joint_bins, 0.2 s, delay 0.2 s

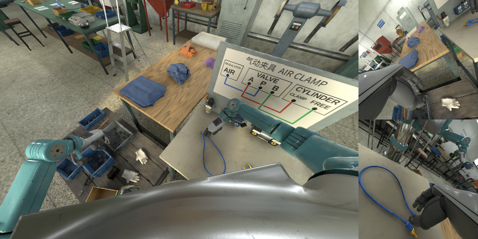R joints 29 40 -45 72 87 -73 -94, 380 -261 74, 1 -2 -100, -21 98 -2, 20, tips 15 29 124, 23 64 126, 6 64 125. L joints -7 35 0 116 42 -66 -11, 380 301 165, 0 0 -100, -91 42 0, 20, tips 15 -29 124, 23 -64 126, 6 -64 126. Torso joints 490. Base. Camera 92 -13 715, 55 -10 -83, -18 -98 0

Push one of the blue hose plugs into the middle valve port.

131 119 126 107 126 129 114 53 128 128 128 128 128 128 128 128 128 128 128 128 128 128 128 128 54 128 128 128 128 128 128 128 128 128 128 128 128 128
